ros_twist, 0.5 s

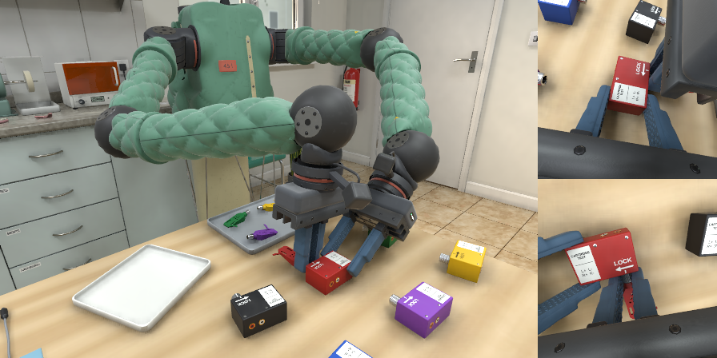R 1004 -279 27, 2 -11 -99, 19 -98 12, 12. L 1026 -231 25, 15 -79 -59, -98 -19 0, 40. Camera 1343 -521 320, -82 44 -36, 48 88 -3

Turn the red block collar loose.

right_twist: {linear: {x: 0.002, y: -0.006, z: 0.000}, angular: {x: 0.74, y: 0.15, z: 0.00}}
right_gripper: {position: 0.000}
left_twist: {linear: {x: 0.000, y: 0.000, z: 0.000}, angular: {x: 0.00, y: 0.00, z: 0.00}}
left_gripper: {position: 0.000}
